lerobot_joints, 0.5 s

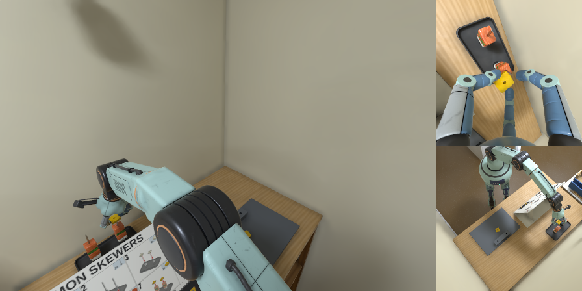R joints -34 52 53 3 45 48, 635 448 193, 34 31 -89, 92 -31 24, 33, tips 0 -25 147, 19 11 145, -23 14 147. Torso joints 317. Base. Camera 58 191 738, 86 -19 -47, -21 -98 0
{"j1.pos": -34.0, "j2.pos": 51.5, "j3.pos": 53.1, "j4.pos": 2.7, "j5.pos": 44.5, "j6.pos": 47.8, "grip.pos": 23, "thumb_x.pos": 0.0, "thumb_y.pos": -24.8, "thumb_z.pos": 146.7, "index_x.pos": 18.7, "index_y.pos": 11.0, "index_z.pos": 145.1, "middle_x.pos": -23.1, "middle_y.pos": 13.6, "middle_z.pos": 146.7, "t1.pos": 317.1, "forward.pos": 0.0, "left.pos": 0.0, "turn_left.pos": 0.0}

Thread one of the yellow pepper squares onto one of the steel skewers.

{"j1.pos": -42.3, "j2.pos": 58.7, "j3.pos": 41.3, "j4.pos": -7.7, "j5.pos": 47.5, "j6.pos": 68.4, "grip.pos": 13, "thumb_x.pos": 0.0, "thumb_y.pos": -21.8, "thumb_z.pos": 145.6, "index_x.pos": 18.8, "index_y.pos": 11.0, "index_z.pos": 145.1, "middle_x.pos": -20.6, "middle_y.pos": 9.6, "middle_z.pos": 145.1, "t1.pos": 317.1, "forward.pos": 0.0, "left.pos": 0.0, "turn_left.pos": 0.0}
